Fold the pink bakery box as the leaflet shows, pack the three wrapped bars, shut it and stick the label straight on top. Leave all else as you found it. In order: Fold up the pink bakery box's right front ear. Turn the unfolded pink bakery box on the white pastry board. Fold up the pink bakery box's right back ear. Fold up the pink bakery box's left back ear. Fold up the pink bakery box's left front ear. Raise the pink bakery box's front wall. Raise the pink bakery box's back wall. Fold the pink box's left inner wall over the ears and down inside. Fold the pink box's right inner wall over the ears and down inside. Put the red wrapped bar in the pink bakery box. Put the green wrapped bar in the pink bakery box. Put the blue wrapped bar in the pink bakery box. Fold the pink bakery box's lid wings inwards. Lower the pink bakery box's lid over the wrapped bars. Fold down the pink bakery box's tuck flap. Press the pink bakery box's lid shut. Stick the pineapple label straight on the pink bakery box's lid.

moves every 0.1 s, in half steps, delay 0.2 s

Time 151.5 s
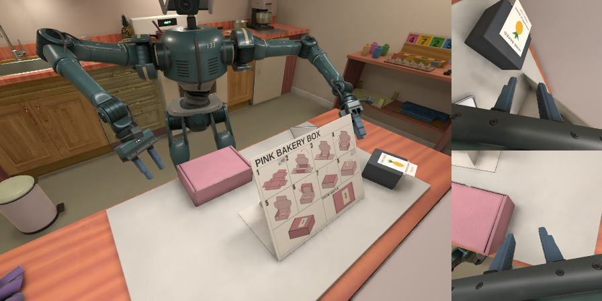C538 R443622372543587475449500414040e368540429 L629621418514553416466423446034e599566530

B486537480
B486537480
B486536481
B487533482
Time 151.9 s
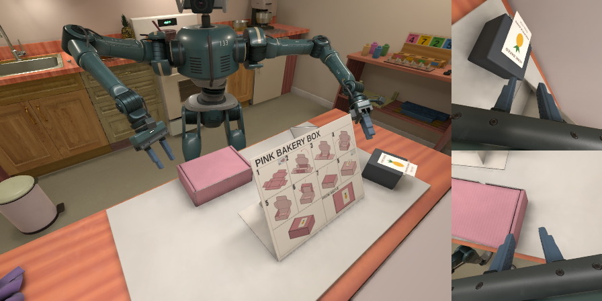C538 R449622384541587472444500417040e378539445 L637621418509553416463423448034e614566532

B488531483
B488529484
B489526486
B491523488
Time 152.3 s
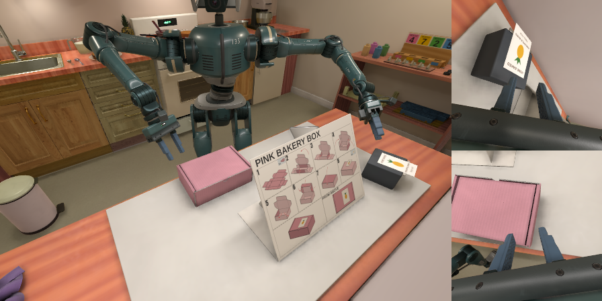C538 R455622393540587470440500420040e388539459 L645621417505553415460423450034e628566532

B493519490
B494515492
B496510494
B497506497
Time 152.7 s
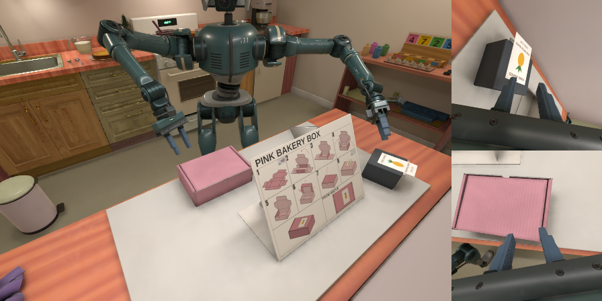C538 R460622400538587468436500423040e395539468 L651621416501553415458423452034e638566532

hold
hold
hold
hold
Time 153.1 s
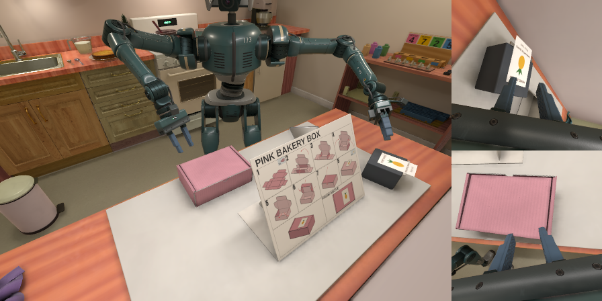C538 R461622402538587468435500424040e397539471 L652621416500553415457423452034e641566532

hold
L524508479
L550516454
L567522436
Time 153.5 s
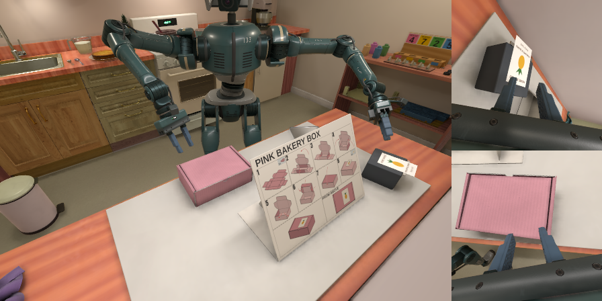C538 R461622402538587468435500424040e397539471 L652621416500553415457423452034e641566532

L575528430500498500500
L564540433
L548552441
L516546455
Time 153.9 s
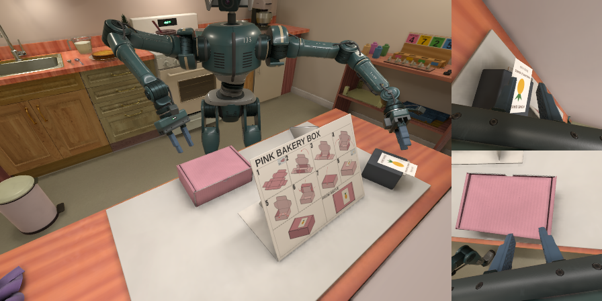C538 R461622402538587468435500424040e397539471 L666625404500553415458423452034e640570515

L490530467
L487512483
L494504495500498500500
hold
